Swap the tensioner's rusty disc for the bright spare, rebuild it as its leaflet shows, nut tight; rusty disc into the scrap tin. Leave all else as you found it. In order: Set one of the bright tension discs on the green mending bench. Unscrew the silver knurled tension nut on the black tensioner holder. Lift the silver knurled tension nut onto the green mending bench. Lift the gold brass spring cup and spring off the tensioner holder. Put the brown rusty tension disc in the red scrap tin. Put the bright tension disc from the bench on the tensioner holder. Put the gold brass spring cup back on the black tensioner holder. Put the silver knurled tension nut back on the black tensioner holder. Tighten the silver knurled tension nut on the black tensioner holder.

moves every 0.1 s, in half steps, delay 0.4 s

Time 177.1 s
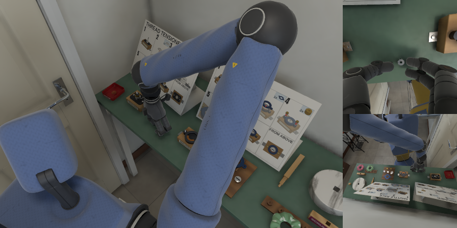C550 R471730424500600500557500418026t500475658i515523660m485524660e543579368

R498502499
hold
hold
Rt500506500i500496500m500496500
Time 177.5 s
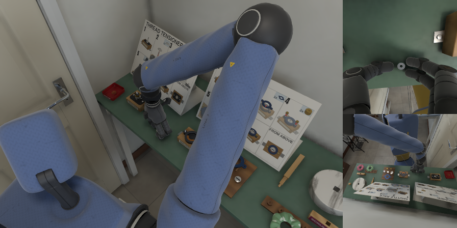C550 R471734424500600500557500418026t500475658i515523660m485524660e543582371

Ri500495500m500495500
Rt500506500i500495500m500495500
Ri500495500m500495500
Rt500502500i500495500m500495500
Rt500503500i500495500m500495500
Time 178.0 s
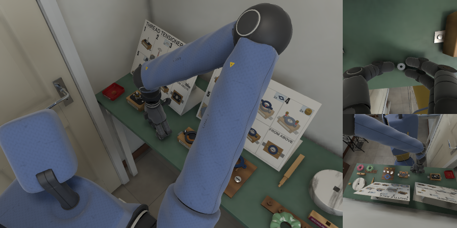C550 R471735424500600500557500418021t500477658i515521660m485522660e543582372

Rt500503500i500495500m500495500
Rt500504500i500495500m500495500
Rt500499500i500495500m500501500
Rt500501499i500499499m500499499
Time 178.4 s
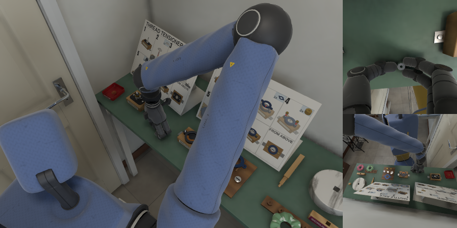C550 R471735424500600500557500418012t500482659i515516660m485516660e543582372

Rt500502498i500499498m500498498
Ri500501499m500498499
Ri500499499
R498492499m500498500
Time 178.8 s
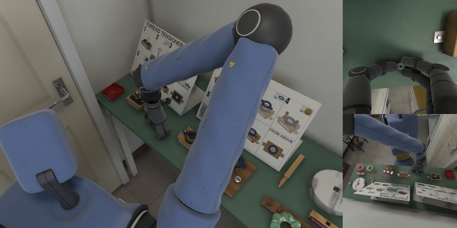C550 R471734424500600500557500418007t500483659i515511661m485513660e543582372

R498484499
R498472499
R496464499
R496464499m500498499
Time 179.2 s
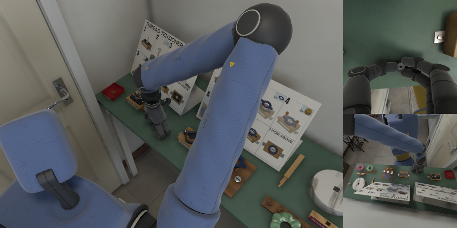C550 R471735424500600500557500418007t500484658i515512660m485513660e543582372

R496472499
R498484499
hold
hold
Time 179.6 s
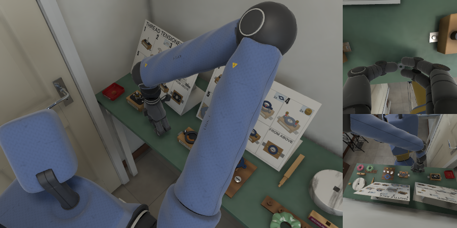C550 R471728424500600500557500418006t500484658i515512660m485513660e543580368

Rt500503499i500498499
hold
hold
hold
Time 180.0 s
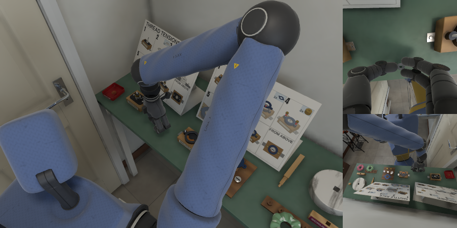C550 R471726424500600500557500418006t500484658i515512660m485513660e543578366

R496472499m500497498e499486483
R496444501e498472466
R492432506504500501500e500472462
R484438518508498502500e497478470
R473448540514496502500
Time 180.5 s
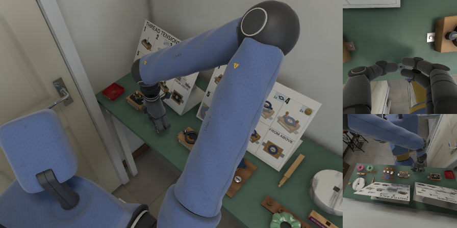C550 R471726424500600500557500418006t500484658i515512660m485513660e543578366

R461462555518494502500
R453464569520490502500
R446462577520490502500e465496516
R445468581510490501500e448498530
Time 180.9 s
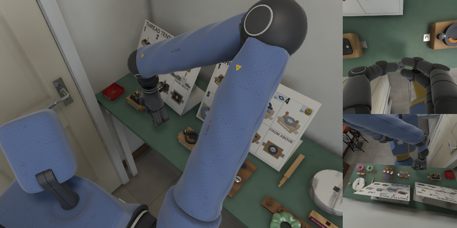C550 R469713426499600503558503418005t500484658i515512660m485512660e542572358

R443470585499490497500
R443476585489490496500
R445482579480492496500
R457492562480494496500
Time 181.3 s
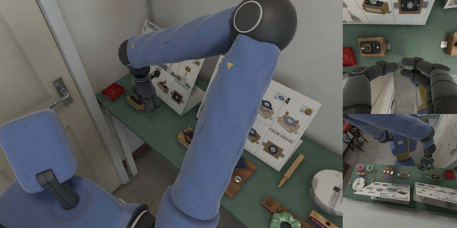C550 R460705441497599516562514423005t500484658i515512660m485512660e536570360

R467500544486494498500
R481510526492496498500
R492518512
R494522504500500500500
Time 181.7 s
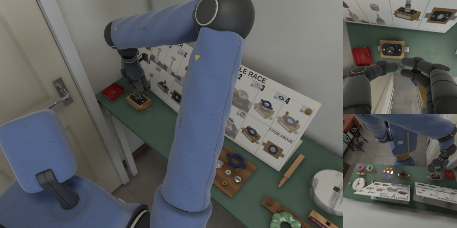C550 R449700460498600508568507427005t500484658i515512660m485512660e519572372

R497522501
R498512499
hold
hold
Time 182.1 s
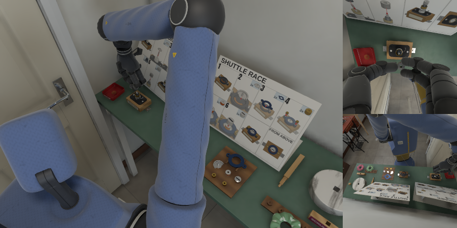C550 R445703467500600500570500429005t500484658i515512660m485512660e509576380

hold
hold
hold
hold
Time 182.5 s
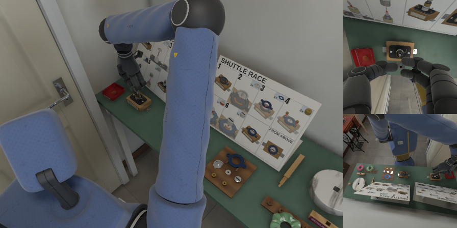C550 R444706467500600500570500429005t500484658i515512660m485512660e509577382

R503518505e494508511
R506534513e493518521
R506536514
R503528511
R501518504
R498512499
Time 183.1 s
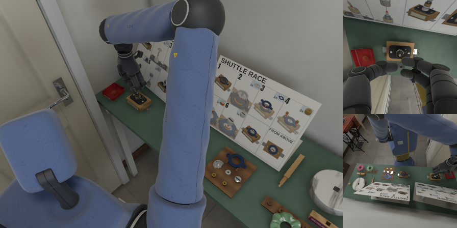C550 R445707468500600500570500429005t500484658i515512660m485512660e509577382

R499508497
R499508497
hold
R498500499
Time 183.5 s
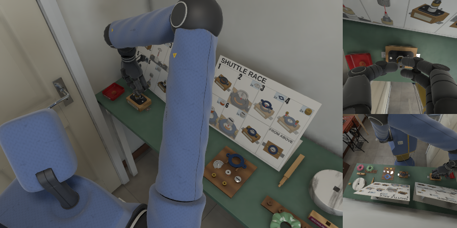C550 R446714470500600500570500429005t500484658i515512660m485512660e509581386

hold
hold
Rt500502500m500499500
hold
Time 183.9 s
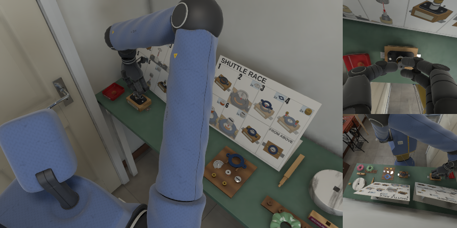C550 R446716470500600500570500429005t500484658i515512660m485512659e509582387

Ri500499500
Rt500502499m500498499
Rt500502498
R498500499500504500500t500503498i500498499m500497499
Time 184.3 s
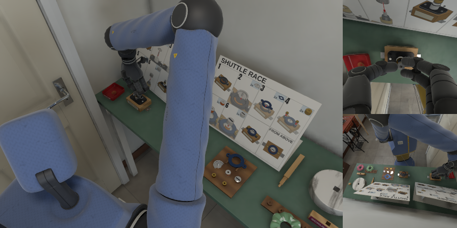C550 R446716470500600500570500429006t500484659i515512659m485512660e509582387

R498502499500510500500i500497499
R498500499500520500500
R500500500500536500500
R500500500500564500500t500503498m500496498
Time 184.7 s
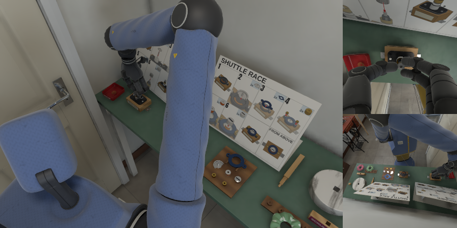C550 R446716470500600500570500429006t500484659i515512660m485512660e509582387

R500500500500590500500
R500500500500602500500e530536524
R500500500500604500500
R501498498500602500500
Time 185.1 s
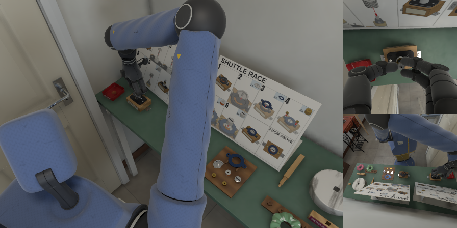C550 R446716470500600500553500415005t500484658i515511660m485513660e511584388

R503498499500602500500e524538523
R501500498500600500500
R501498498500600500500
R501498498500598500500t500503499e519536521
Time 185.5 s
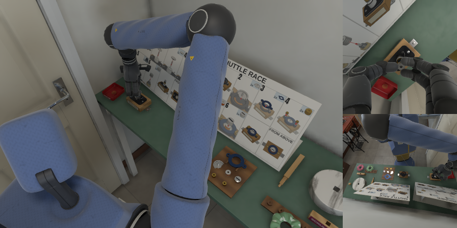C550 R446716470500600500489500401005t500485658i515511660m485512660e518591392

R501500498500600500500
R499500497500598500500e517534518
R499500497499598502500i500497498
R499500497500600500500e513534517
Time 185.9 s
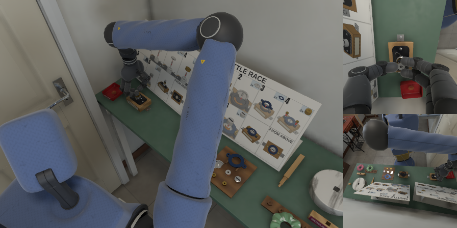C550 R447716470500600501417500444004t500485658i515511660m485513660e525599396

R499500497500600500500
R498498499500598500500
R498498499500596500500e508530515
R498498499500594500500
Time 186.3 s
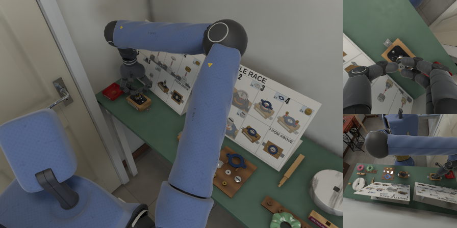C550 R447716469500600501401500515004t500485658i515512660m485513660e529606400

R498498499500594500500
R498498499499592502500e507526511
R498498499500590500500e498496499
R498498499500586500500e495490496
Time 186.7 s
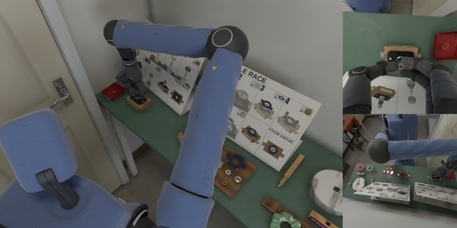C550 R447716469500600500438500578004t500485658i515512660m485512660e532612403

R500498500500562500500
R500498500500524500500
R501498498500506500500
R501498498
